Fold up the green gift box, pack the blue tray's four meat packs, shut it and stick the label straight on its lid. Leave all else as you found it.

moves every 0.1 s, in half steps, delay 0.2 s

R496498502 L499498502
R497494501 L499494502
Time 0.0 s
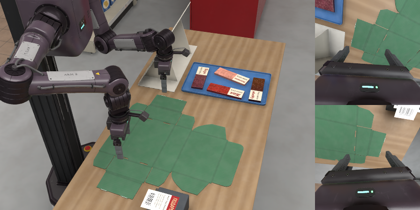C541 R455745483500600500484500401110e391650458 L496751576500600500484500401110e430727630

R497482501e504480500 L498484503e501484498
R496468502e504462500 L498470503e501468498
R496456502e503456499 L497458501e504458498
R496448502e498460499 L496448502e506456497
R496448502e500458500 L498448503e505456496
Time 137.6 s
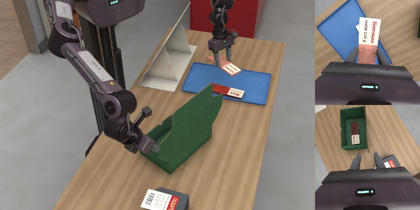C541 R481733468540582541571500429039e419648506 L561752604512597479413500451055e555650688

L424498395500546500500
L423498396500546500500
L423498396500546500500
L423496396498546499500
L423496396498544499500e491526379
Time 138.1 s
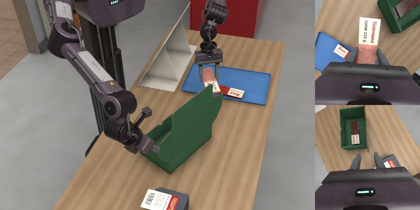C541 R481733468540582541571500429039e418648506 L541751574501597476400500494055e561664663

L424498399500544500500e482516374
L425498397500546500500
L424502399500546500500
L426512400498546499500
L428524404498544499500
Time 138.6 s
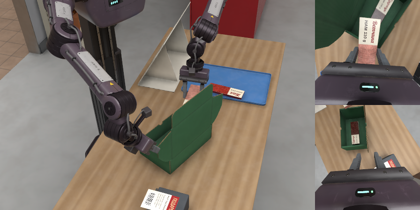C541 R481733468540582541571500429039e418648506 L520751545491597478407500537055e557671631

L433544411500540500500
L442562423499536502500
L464590454497522501500
L488606484498508499500
L502586501498502499500
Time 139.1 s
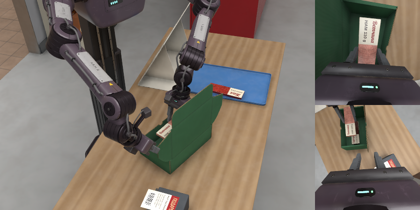C541 R481733467541582541571500429039e418647506 L502764520483597483428499569055e539674601

L503550506498500499514
L501522505
L500506504
hold
hold
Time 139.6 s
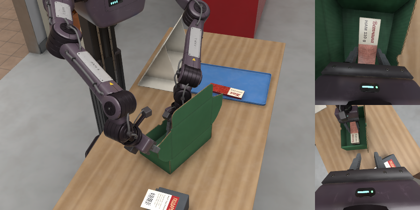C541 R481733468540582541571500429039e418647506 L501780519483597483429500571063e529681597

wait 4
L500498504
L500498507
hold
L501498505
hold
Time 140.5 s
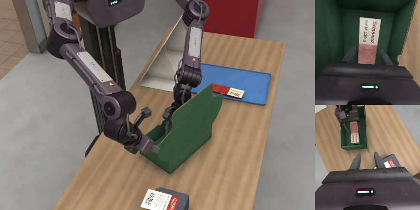C541 R481733468540582541571500429039e418647506 L501780520484597483429500571069e529681598

L501498503
L501488503
L501444505e525474501
L508404514500496500500e549460512
L535416543500480500500
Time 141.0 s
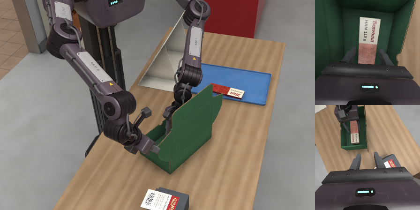C541 R481733468540582541571500429039e418648506 L502778520483597483429500571069e530681598

L563452575499466502500
L580482594499458502500
L584498599500454500500
L583506600502454501500e547498603
L582506598502454501500e540492603
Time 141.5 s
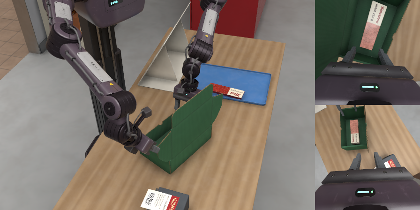C541 R481733468540582541571500429039e418647506 L516763536489597478413501549069e548676615

L582506598500454500500e531488603
L584506599500454500500e524484603
L582506598500452500500e515480598
L580508599500450500500e507478592
L573512590500444500500e502480577
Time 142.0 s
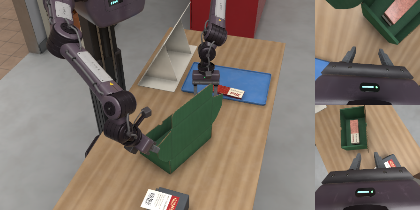C541 R481733468540582541571500429039e418648506 L539765562499597476400500507069e559674645

L562518581500438500500
L550520570500436500500
L542522563500436500500
L536522558498436499500
L533522558500436500500
